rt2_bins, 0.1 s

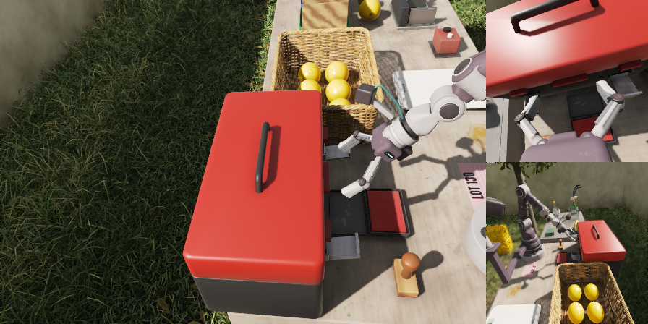R 305 -43 156, 70 0 -71, 0 -100 0, 92. Camera 356 408 636, 18 -69 -70, -98 -13 -13

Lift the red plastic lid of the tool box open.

0 128 128 128 128 128 128 1
